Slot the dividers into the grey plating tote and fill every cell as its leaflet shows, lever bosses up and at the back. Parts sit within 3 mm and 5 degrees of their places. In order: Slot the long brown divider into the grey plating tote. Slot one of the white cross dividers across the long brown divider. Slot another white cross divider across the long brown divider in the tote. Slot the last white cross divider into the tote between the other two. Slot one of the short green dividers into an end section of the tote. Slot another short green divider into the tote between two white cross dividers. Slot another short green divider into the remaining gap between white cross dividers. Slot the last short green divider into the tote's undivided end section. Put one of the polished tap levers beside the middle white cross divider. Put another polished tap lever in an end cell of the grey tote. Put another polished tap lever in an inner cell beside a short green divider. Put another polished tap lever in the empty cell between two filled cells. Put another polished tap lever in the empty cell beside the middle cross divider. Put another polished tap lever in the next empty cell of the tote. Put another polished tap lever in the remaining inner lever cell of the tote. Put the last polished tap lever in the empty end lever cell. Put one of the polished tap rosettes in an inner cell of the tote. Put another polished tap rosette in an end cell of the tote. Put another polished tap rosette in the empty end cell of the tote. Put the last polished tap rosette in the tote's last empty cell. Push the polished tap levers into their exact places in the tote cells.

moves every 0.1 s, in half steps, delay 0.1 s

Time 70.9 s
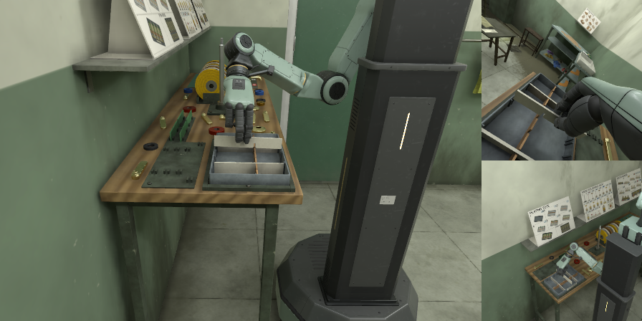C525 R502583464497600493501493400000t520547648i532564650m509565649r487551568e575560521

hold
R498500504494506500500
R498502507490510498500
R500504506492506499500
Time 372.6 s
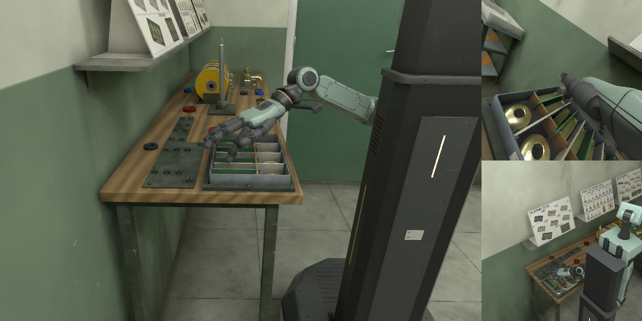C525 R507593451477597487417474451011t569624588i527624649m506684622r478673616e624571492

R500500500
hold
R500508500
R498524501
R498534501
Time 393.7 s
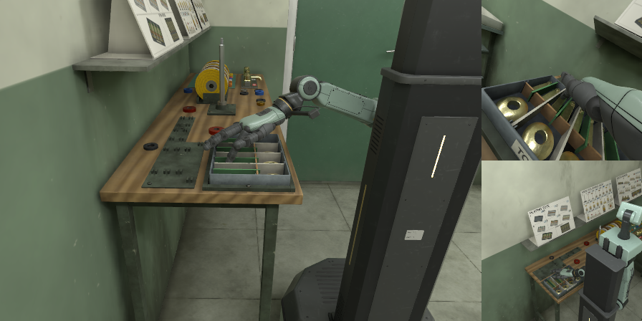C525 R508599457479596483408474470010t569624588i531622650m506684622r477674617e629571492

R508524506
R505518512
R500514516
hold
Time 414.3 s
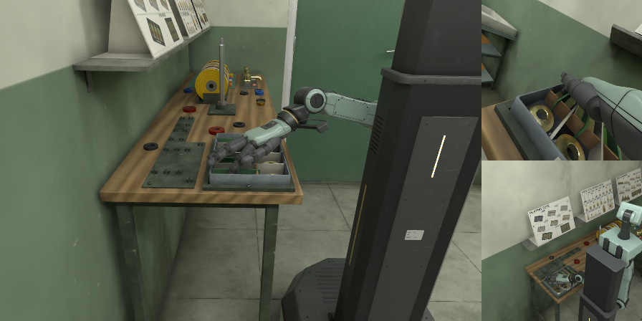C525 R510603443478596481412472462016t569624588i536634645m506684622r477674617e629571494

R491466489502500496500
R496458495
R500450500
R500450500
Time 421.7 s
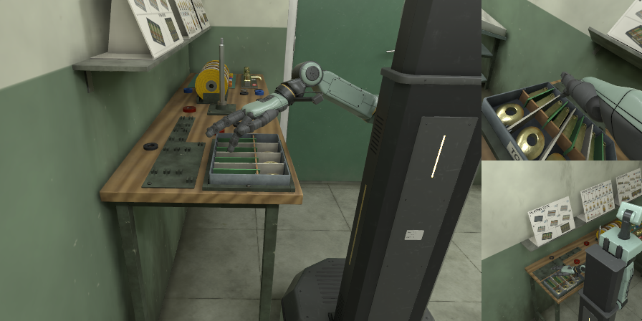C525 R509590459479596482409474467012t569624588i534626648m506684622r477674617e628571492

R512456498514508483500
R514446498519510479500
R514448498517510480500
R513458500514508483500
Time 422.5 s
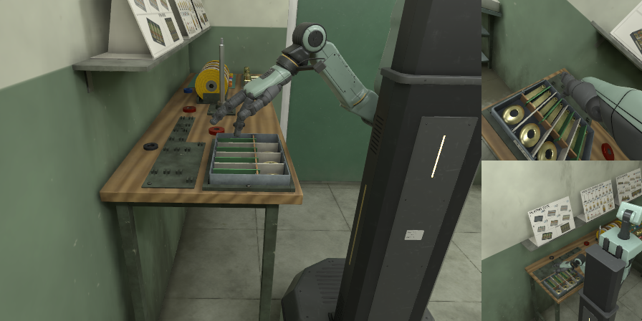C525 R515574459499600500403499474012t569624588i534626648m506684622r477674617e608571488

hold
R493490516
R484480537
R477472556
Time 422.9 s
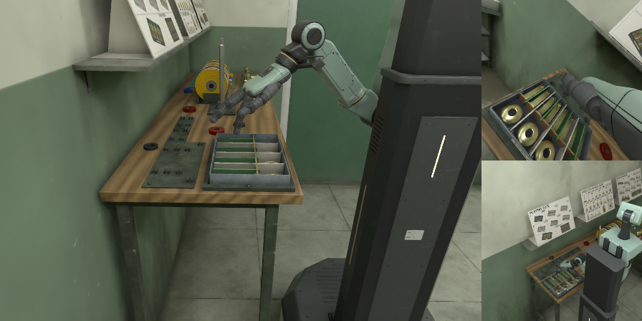C525 R514573461499600500403500474012t569624588i534626648m506684622r477674617e607571488

R471464568
R463454583
R461450593502500499500
R464454585
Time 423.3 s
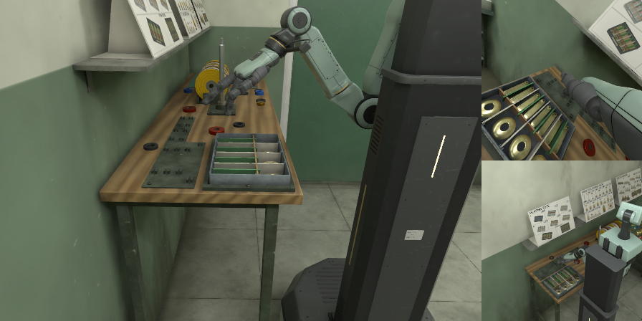C525 R507564478499600500403499474012t569624588i534626648m506684622r477674617e597569490

R470462573
R478472555
R485478538
R491488521
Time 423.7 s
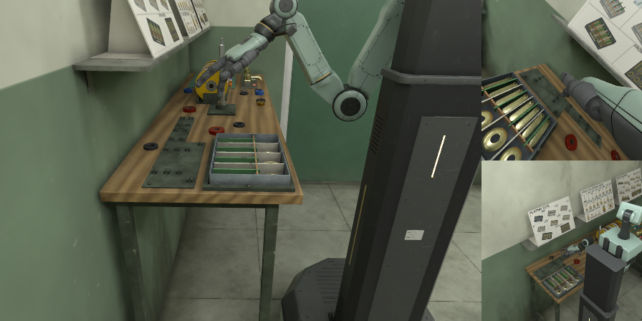C525 R502557492500600500404500474012t569624588i534626648m506684622r477674617e584565496

hold
hold
hold
hold
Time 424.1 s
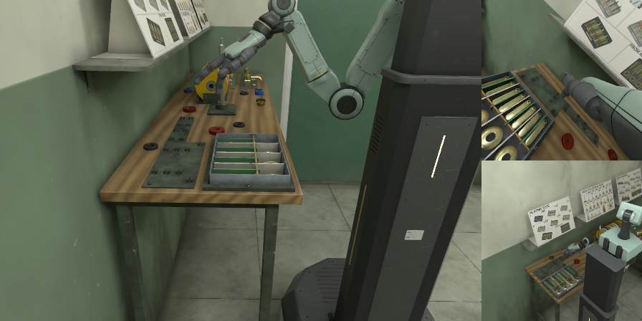C525 R500555494500600501403500474012t569624588i534626648m506684622r477674617e582564497

hold
hold
hold
hold
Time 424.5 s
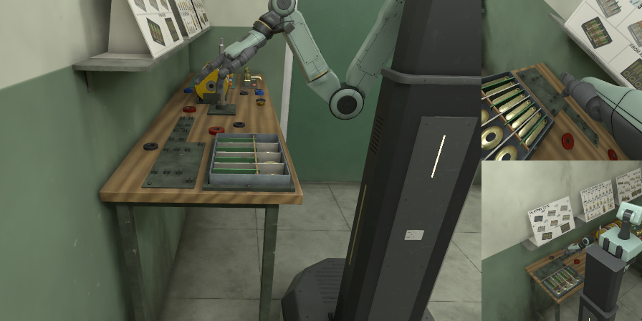C525 R500555494500600501403500474012t569624588i534626648m506684622r477674617e582564497

hold
hold
hold
hold
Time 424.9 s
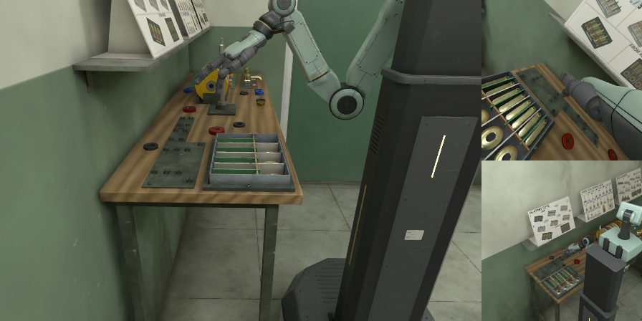C525 R500555494500600501403500474012t569624588i534626648m506684622r477674617e582564497

done
